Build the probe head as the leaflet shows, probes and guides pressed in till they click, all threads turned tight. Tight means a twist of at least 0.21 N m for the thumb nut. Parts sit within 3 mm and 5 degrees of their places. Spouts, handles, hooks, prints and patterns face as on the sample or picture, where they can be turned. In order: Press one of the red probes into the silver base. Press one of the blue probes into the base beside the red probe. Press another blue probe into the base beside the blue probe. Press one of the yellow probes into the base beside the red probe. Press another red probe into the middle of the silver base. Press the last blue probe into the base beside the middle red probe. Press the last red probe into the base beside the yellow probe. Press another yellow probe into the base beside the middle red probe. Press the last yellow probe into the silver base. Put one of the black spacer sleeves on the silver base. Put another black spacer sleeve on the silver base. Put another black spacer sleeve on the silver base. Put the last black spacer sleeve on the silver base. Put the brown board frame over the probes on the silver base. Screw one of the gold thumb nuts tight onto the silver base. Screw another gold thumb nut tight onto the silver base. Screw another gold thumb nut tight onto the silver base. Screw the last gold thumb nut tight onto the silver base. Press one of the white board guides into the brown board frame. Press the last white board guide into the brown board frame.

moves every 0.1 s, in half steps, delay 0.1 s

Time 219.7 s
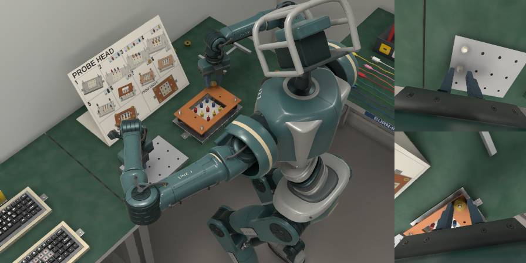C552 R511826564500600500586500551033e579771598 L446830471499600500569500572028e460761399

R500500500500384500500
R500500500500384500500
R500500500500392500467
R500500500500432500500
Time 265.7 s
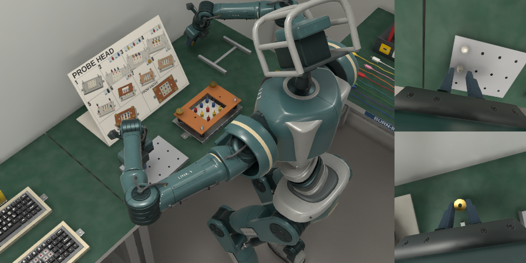C552 R492830628472593525566500575027e579767598 L446830472499600500569500572028e460761399

R546478397500464500500
R548480397499464498500
R548478397499464498500
R547478399500464500500
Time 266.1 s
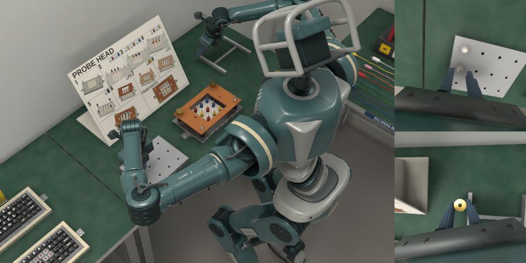C552 R503825605466593516542500591027e597762602 L446830471500600500569500572028e460761399

R547478399500464500500
R548480397500462500500
R548480395501462498500
R548478395501464498500
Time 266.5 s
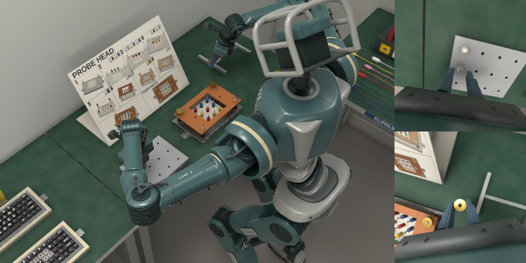C552 R511821586463593508521499598027e603761602 L446830471500600500569500572028e460761399

R546478397498464499500e519486499
R547480399498464499500e511482497
R547480399498464499500
R546484403501464498500
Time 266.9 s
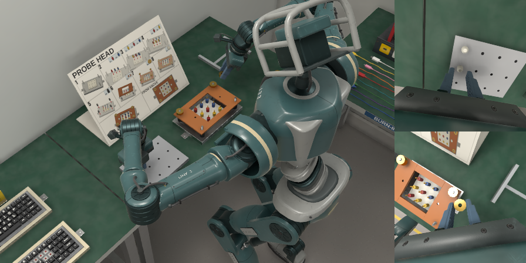C552 R521816565462593499496500600027e608759602 L446830472499600500569500572028e460761399

R541486414500468500500
R530496434500476500500
R520502456498484499500
R509508478
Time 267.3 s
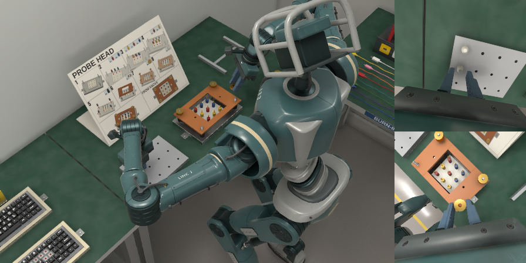C552 R529814548463593491474499596027e607757602 L446830471499600500569500572028e460761399

R504510493
R500508500
hold
hold
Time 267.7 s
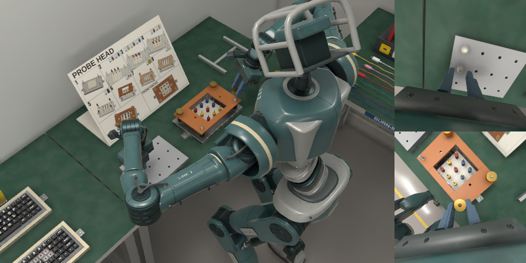C552 R531815545464593489470500595027e606758602 L446830471499600500569500572028e460761399

hold
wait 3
R500514500
R500528500
R500532500
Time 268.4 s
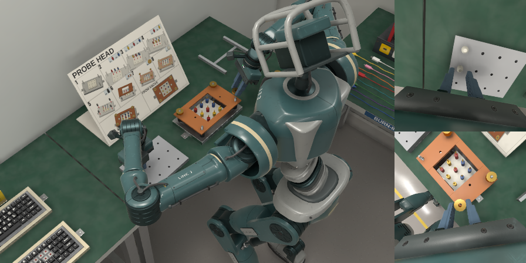C552 R531816545464593489470500596027e605759602 L446830471499600500569500572028e460761399

R500526500
R500522500
R500518500
R500520500
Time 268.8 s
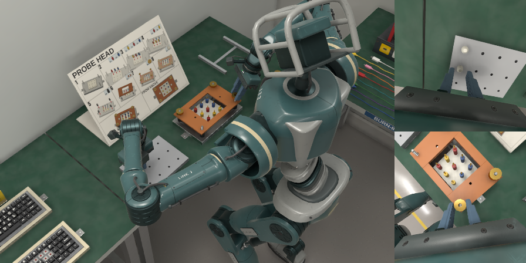C552 R531822545464593489470500596027e605762602 L446830471499600500569500572028e460761399

R500518500
R500510500
hold
hold
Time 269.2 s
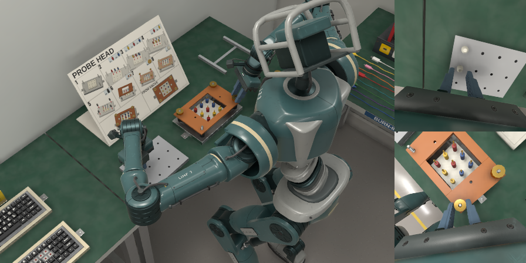C552 R531825545464593489470500596027e605764602 L446830471499600500569500572028e460761399

R498506499502500501510
R498506499502500501509
hold
hold
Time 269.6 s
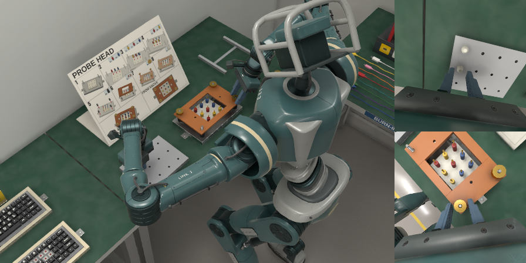C552 R531826545464593489470500595036e604764602 L446830471500600500569500572028e460761398

R502498501501500496500
R500498500502500492500
R500500500504500487500e469482499
R500500500504500480500
